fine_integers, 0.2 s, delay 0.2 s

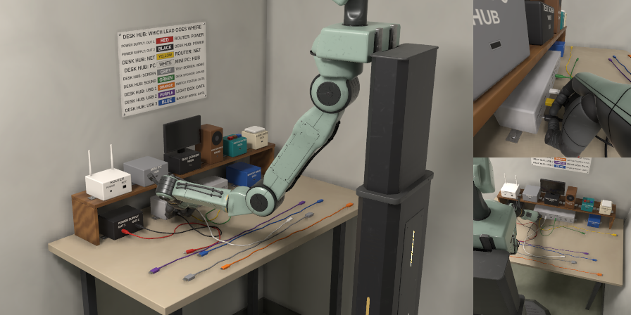R 726 -42 805, 54 -14 -83, -20 -98 4, 0, tips 18 42 129, 25 65 132, 8 55 75, -14 52 67. Base. Camera -764 1601 1760, 56 -76 -32, -81 -59 0
72583,-4194,80486,29097,-2751,8708,0,1814,4153,12865,2499,6516,13203,822,5460,7514,-1420,5157,6690,0,0,0

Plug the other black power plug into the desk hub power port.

73223,-4224,80378,29062,-2871,8701,13,2336,6546,11561,3017,4014,11292,823,5456,7441,-1421,5148,6687,13,0,-1
